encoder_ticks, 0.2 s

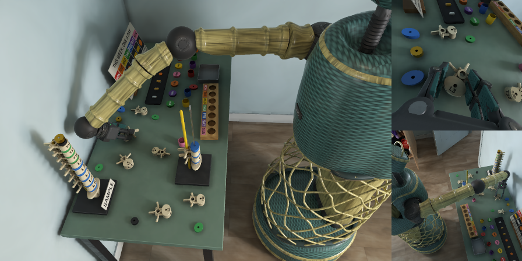R joints 100 2 30 48 -51 -96 159, 888 -180 49, -43 -48 -76, -75 66 1, 45. Torso joints 567. Base. Camera 567 698 1063, 0 -64 -77, -99 8 -7
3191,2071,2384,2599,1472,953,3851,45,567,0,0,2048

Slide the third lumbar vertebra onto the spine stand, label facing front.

3242,2083,2387,2670,1458,966,3842,35,568,0,0,2048
